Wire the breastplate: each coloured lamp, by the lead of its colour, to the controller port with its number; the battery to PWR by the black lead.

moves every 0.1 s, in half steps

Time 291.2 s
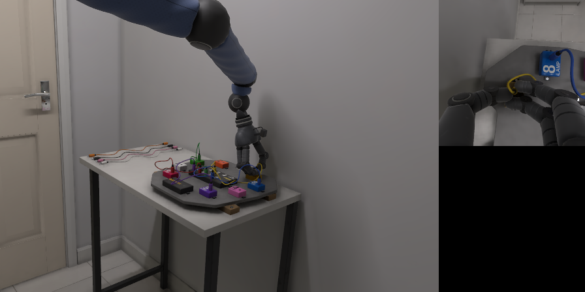C515 R541615581529594485431510428000t500490657i515514660m485499656e491491497

R490520501504500509500
R490522501502500508500
R490522501502498506500
hold
hold
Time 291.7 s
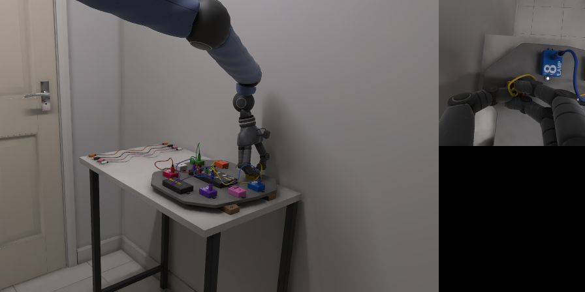C515 R541616582524596488431508428000t500491656i515513659m485499655e491491496

R487524499
R485526500
R485530500
R486532502
hold
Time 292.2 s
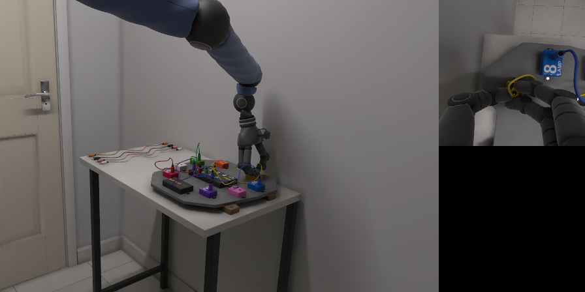C515 R541616581523596488431508428000t500490656i515512659m485498655e491491496

hold
R490520501499500498500
R496506499
R495498497499500498500
R496494499
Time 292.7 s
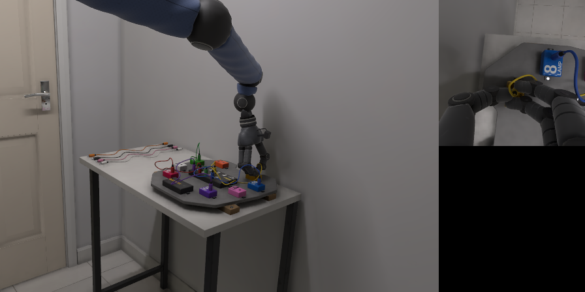C515 R541616582523597488431508428000t500491656i515513660m485499655e491491495

R494492500
R494492500
R494492500
hold
Rt500522484i500475485
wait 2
Rt500512492i500486493m500494496
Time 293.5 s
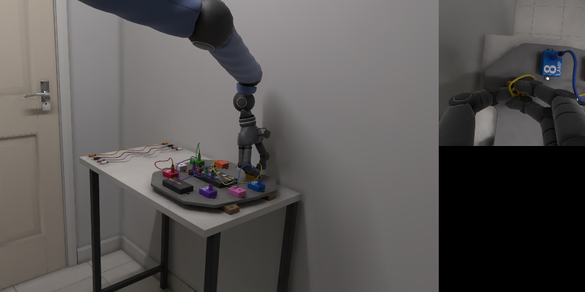C515 R541615582524596488431508428000t500491657i515513661m485499656e492490494

Rt500500499i500499500m500499500
Rt500498500i500501500m500501500
Rt500497500i500502500m500502500
Rt500497499i500503499m500504499
Rt500494500i500506499m500513501
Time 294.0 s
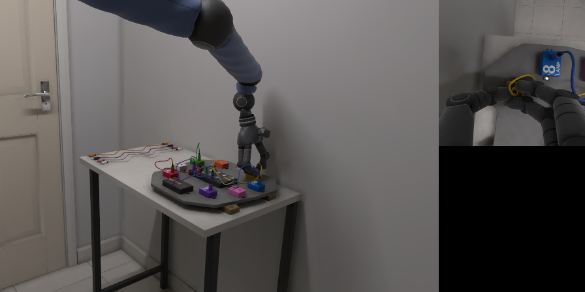C515 R541615581524596488431508428000t500488657i515516662m485501656e492490494

Ri500506498m500514502
Rt500496501m500512503
Rt500498501i500499500m500507503
Ri500497500m500506503
Ri500496500
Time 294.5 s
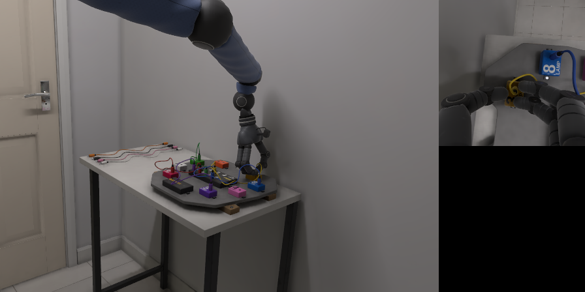C515 R541615582524596488431508428012t500482658i515520660m485514658e492490494

Rm500506503
Rm500506503
Rm500506504
hold
R496488499m500506504
R489470499
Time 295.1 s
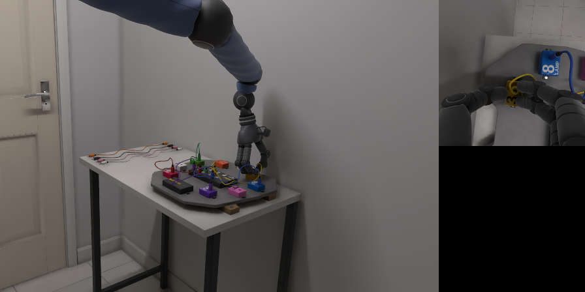C515 R541614582523596488431508428014t500482659i515518660m485518661e492490494

R474444505
R452418513m500498499e510456499
R431402520499498502500m500496498e510438508
R417398522496492507500
R403414525495488512500e502452524
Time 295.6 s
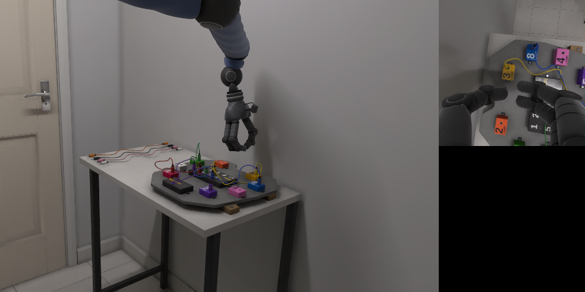C515 R526592586522597489434506425013t500482659i515517660m485518661e495478492

R390442529494484516500e499438542
R380464531494480516500e494424557
R374480533492478519500e488426563
R372490532493478520500e481426571
R372494532495476522500
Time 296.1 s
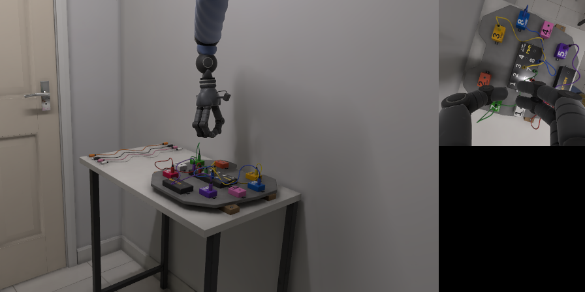C515 R495586594511599487448494415013t500482659i515517660m485518660e494460504

R372494532495474522500e476450566
R373498529496474524500e477470562
R372492533498474523500e479486555
R372496532498474525500
R372498532500472525500
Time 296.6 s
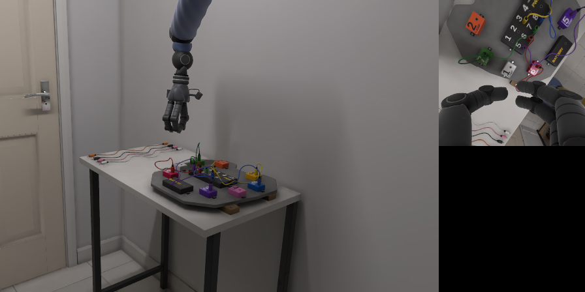C515 R463586602495599485472485405013t500482659i515517660m485518660e489453517

R374498533500472525500
R374496533502472524500
R372496532504472524500e477516547
R372496532504472524500e473516546
R374498531504474524500e471520549
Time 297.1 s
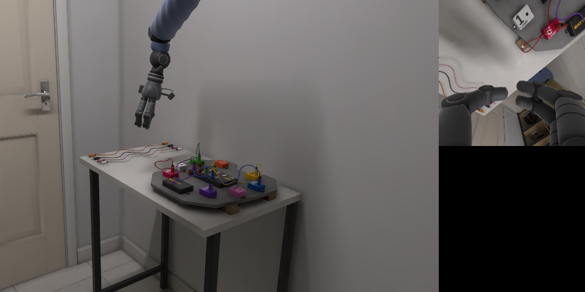C515 R430585611479596484500484401013t500482659i515517660m485518660e483457528

R376504531506474523500
R378514530508476521500
R385534528508478521500
R393558526508478521500
R412582521507480519500
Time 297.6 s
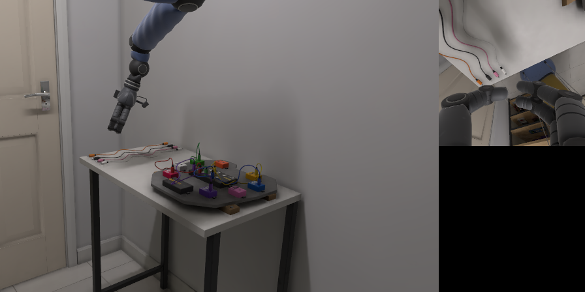C515 R401595618465592483523491403013t500482659i515517660m485518660e474467541

R434600515508484516500e464572534
R453606510508486514500e468582519
R469598506507490511500e471580514
R480578503506494507500e476566510
R488554501
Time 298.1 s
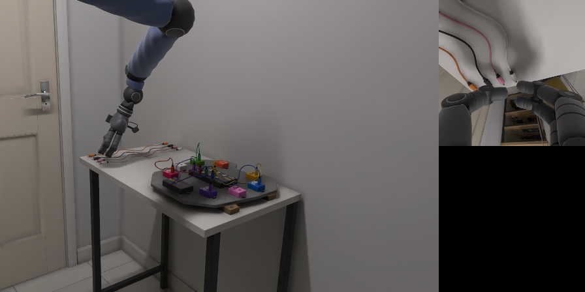C515 R391618621457589483534499406013t500482659i515517660m485518660e466485547

R492530500
hold
hold
hold
hold
hold
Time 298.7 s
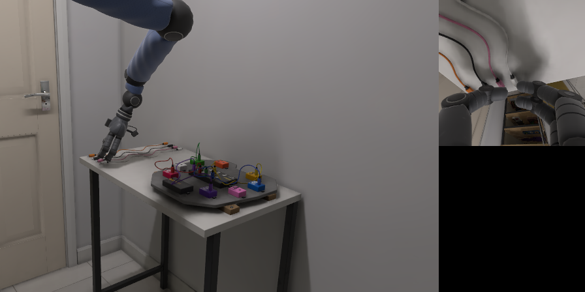C515 R390621621457589484533499406013t500482659i515517660m485518660e465487547

R500506500
R502514499500502500500
R501518498
R499516498500502500500
R499514498
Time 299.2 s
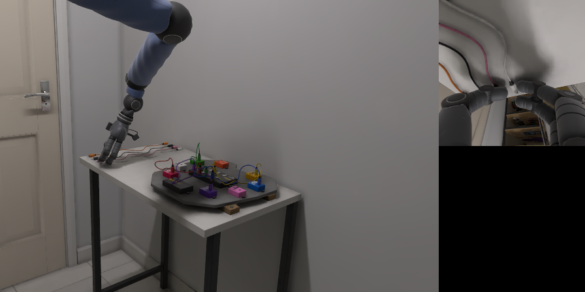C515 R391625621457589485532499405013t500482659i515517660m485518660e464490547

R498510499
R498504499t500499500
hold
Rt500503500i500497501m500495499
Rt500504501
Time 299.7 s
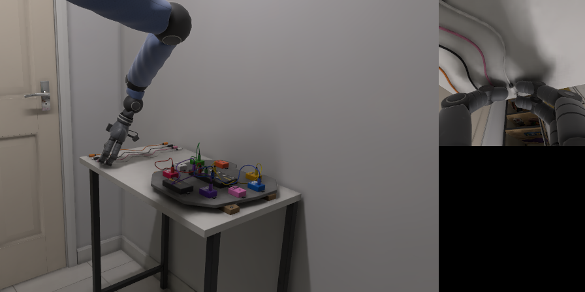C515 R391626621457589485532499405012t500482658i515516659m485517660e464490547

Ri500497502m500495500
Rt500504500i500497501m500495500
Rt500504500i500497501m500495500
Rt500499500i500501501m500495500
Rt500500499i500500501m500500499
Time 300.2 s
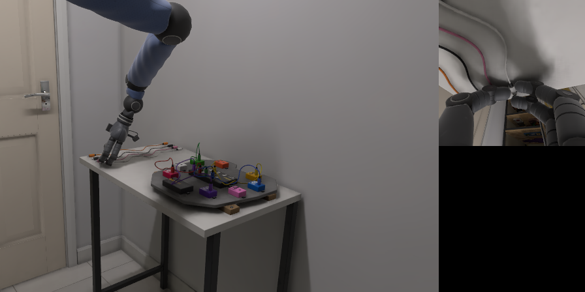C515 R391626621457589485532499405002t500486659i515514659m485508660e464490547

Rt500502497i500499500m500500499
Rt500506497i500496500m500497498
Rt500506497i500495499
hold
hold
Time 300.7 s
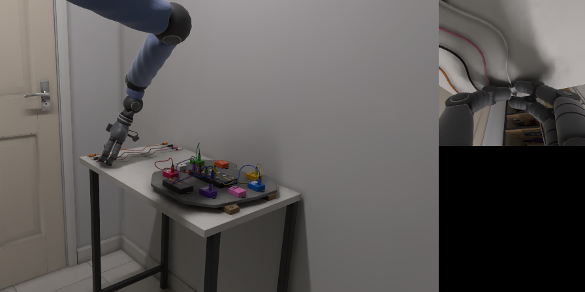C515 R391626621457589485532499405001t500487658i515514659m485506658e464490547

R493490496503500497500
R487480489508500492500
R475480476520500482500
R464488464530500473500t500502499i500495498m500501501
R456492458535500466500
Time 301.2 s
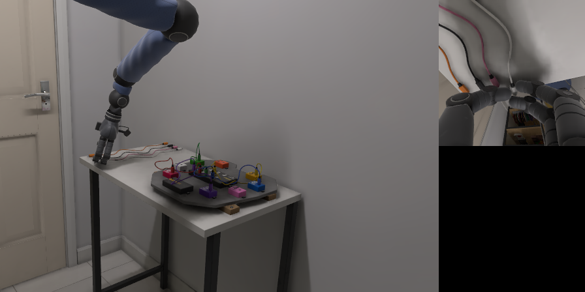C515 R386624616471596500532509406000t500488658i515515660m485506658e469488542

R457496462536500464500
R460506465536500464500m500501500
R465518468536500464500e480516518
R473532474532500463500i500495498e470532527
R479540483528500466500t500503498i500494497e461542531
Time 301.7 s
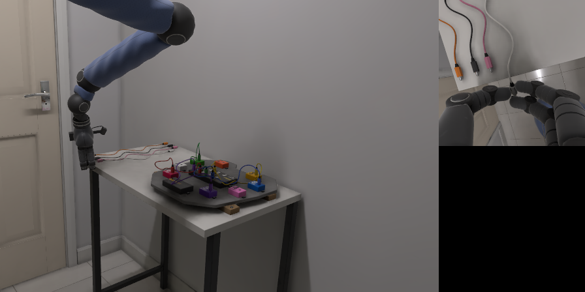C515 R379628609502596529538526411001t500487659i515515660m485507659e466490544

R489538488522500474500t500504498m500499499
R495526495516500481500m500498499
R497514497m500499500
R498504499t500503498
Rt500502499i500495498m500502501
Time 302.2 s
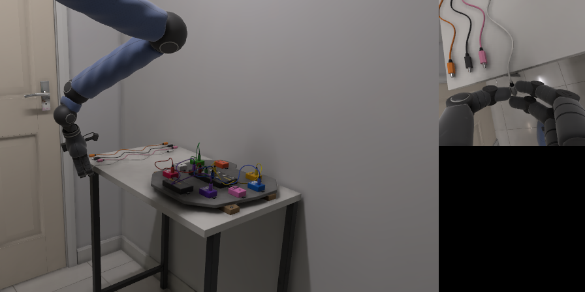C515 R378633609512592537541530414000t500487659i515514660m485506658e461497547

hold
Rt500501499i500497498m500501500
Rt500501500i500499500m500499500
Rt500499500i500501500m500499500
Rt500498500i500503501m500501500
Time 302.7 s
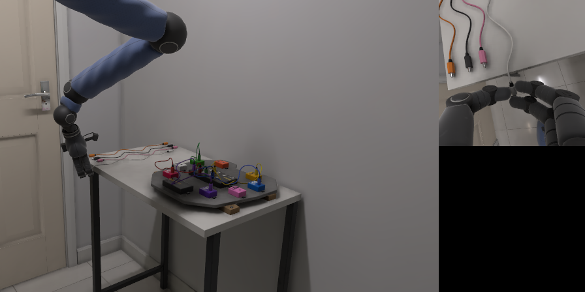C515 R378633609512592537541529414001t500487659i515514660m485507659e461497548

Rt500496500i500505500m500504500
Rt500495500i500505500m500509501
Ri500501500m500509501
Rt500498499
hold
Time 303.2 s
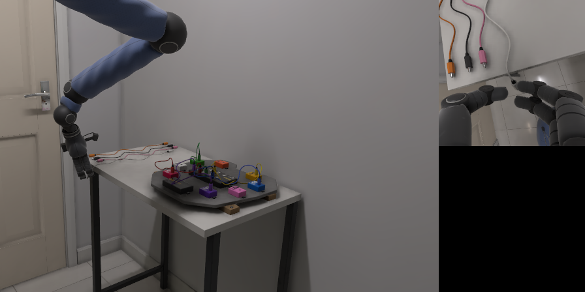C515 R378633609512592537541529414013t500482659i515518660m485516660e461497548

hold
Rm500501500
hold
hold
R499496496491496506500
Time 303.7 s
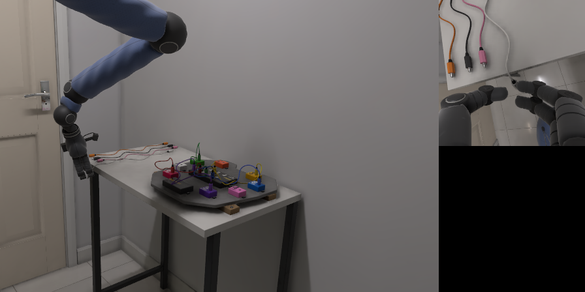C515 R378633609512592537541529414013t500481658i515517660m485517660e461497548

R498494494481490513500
R500492492469484523500
R500490492461480531500
R502488491458476536500
R502490491459478533500
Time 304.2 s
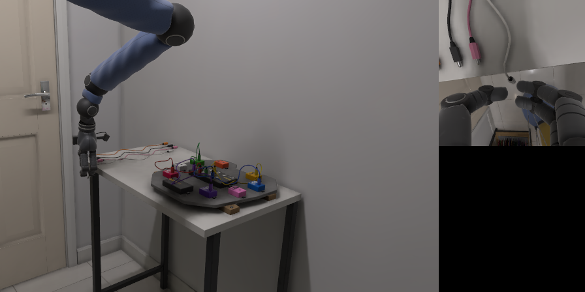C515 R378632606489599512549516414013t500481658i515517660m485517660e466491544

R500490494468482527500
R499494496478488520500
R499496498488494511500
hold
hold
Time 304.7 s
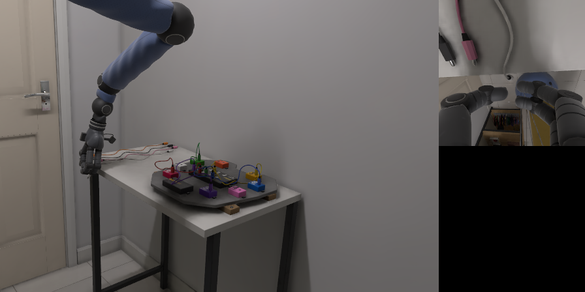C515 R378631605474596493555509417013t500481658i515517660m485517660e466490545

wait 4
R498500499
hold
hold
hold
R499504504
